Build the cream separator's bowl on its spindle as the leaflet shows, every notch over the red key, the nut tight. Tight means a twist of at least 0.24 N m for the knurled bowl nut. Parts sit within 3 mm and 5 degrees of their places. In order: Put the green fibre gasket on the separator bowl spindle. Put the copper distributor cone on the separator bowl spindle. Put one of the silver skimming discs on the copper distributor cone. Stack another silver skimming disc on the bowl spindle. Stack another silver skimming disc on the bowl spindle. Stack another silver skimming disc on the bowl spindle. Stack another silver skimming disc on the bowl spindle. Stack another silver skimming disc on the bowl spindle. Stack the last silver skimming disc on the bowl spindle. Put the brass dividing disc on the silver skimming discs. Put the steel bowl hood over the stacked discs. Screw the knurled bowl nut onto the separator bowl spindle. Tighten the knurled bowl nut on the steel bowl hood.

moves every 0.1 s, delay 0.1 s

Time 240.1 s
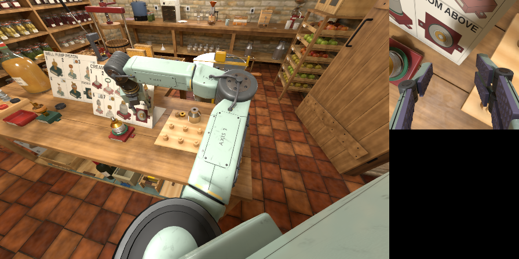C548 R441603376491594533597500524058e528551326 E478548

R557504515500506500500
R556504515500506500500
R555504516500507500500
R556504516500507499500
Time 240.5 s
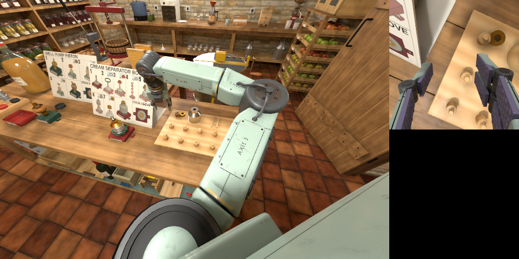C548 R464605383494594533599500516058e544553318 E478548

R556504515501507499500
R554505515501506500500
R552505514500506500500
R548505513500506500500
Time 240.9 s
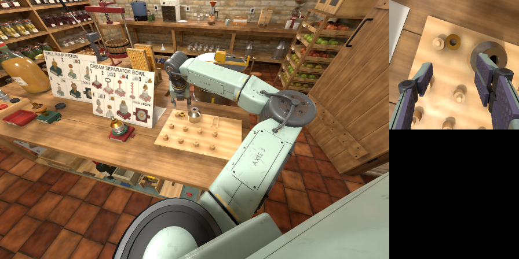C548 R490607390498594534600500505058e558556307 E478548

R538504510500505499500
R524503506
R511502503
R504501501501501500500
